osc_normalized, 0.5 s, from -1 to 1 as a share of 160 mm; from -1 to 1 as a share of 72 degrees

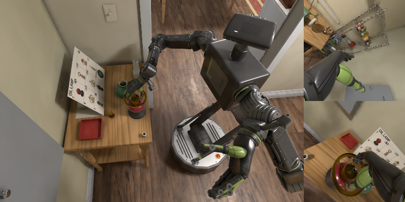R 499 -178 180, 0 -1 -100, 100 -5 0, 70, tips 15 5 124, 24 89 125, 6 89 125, -10 40 66, -21 39 59. L 440 442 679, 99 -13 3, -13 -92 38, 96, tips 15 12 123, 21 -106 124, 4 -106 125, -13 -107 122, -28 -104 102. Base. Camera 611 519 1195, -17 -52 -84, -95 33 -2

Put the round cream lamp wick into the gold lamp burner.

[0.002, 0.001, 0.153, 0.000, 0.000, 0.000, -0.44, 0.000, 0.000, 0.000, 0.000, 0.000, 0.000, 0.001, -0.006, 0.000, 0.000, 0.000, 0.000, 0.000, 0.000, 0.000, 0.000, 0.000, 0.000, 0.000, 0.000, 0.000, -1.00, 0.000, 0.000, 0.000, 0.000, 0.000, 0.000, 0.000, 0.000, 0.000, 0.000, 0.000, 0.000, 0.000, 0.000, 0.000, 0.000, 0.000, 0.000]
